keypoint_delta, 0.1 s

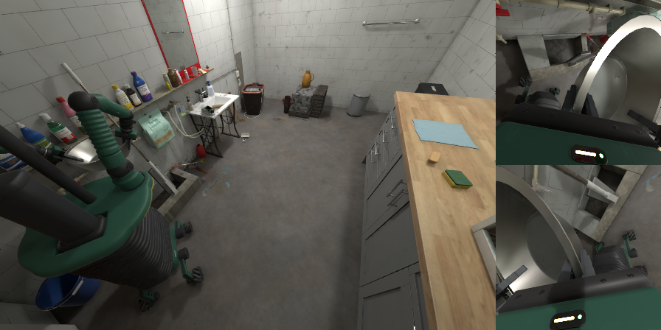R -903 660 890, -49 87 -9, 85 50 17, 13. L -1168 660 775, 28 86 43, 68 -50 54, 13. Base. Camera 1648, -7 71 70, 100 9 0

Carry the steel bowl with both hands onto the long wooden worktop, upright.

R500481500511504500489492495 L500480500491505496509492510 B500500500
